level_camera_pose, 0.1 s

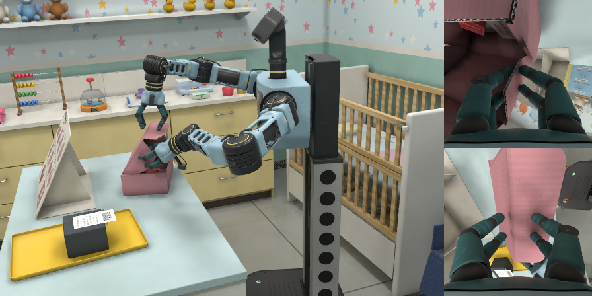R -284 441 1590, -17 98 0, 98 17 2, 41, tips 19 -29 131, 19 29 131, -19 29 131, -19 -29 131. L -296 531 1470, -83 44 35, -29 20 -94, 4, tips 19 9 130, 19 -11 131, -19 -12 132, -19 8 130. Base. Camera 1481, -2 32 95, 100 5 0
R429610647483598500598517502041t500500500i500500500m500500500r500500500 L426633617417544535471520406004t500500500i500500500m500500500r500500500 B500500500

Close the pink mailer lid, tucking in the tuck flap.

R429610647482598500598518502042i500500499 L426633618417544535471520406026t500513501i500491499m500491499r500513501
